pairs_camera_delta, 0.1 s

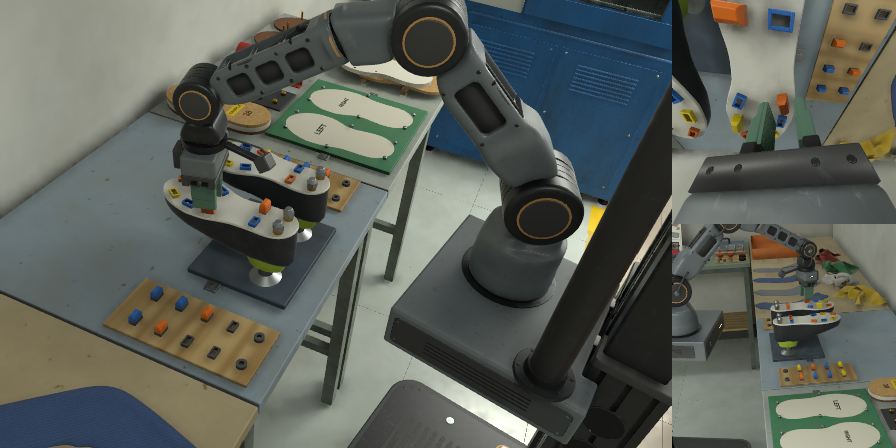R -213 -48 1016, -10 75 65, -9 64 -76, 26. Base. Camera 830, 10 -75 -65

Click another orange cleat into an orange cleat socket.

position x=+5 y=-12 z=-33 rotation rx=-1.2 ry=+8.8 rz=+7.6 | base forward=+0 left=+0 turn_left=+0.0
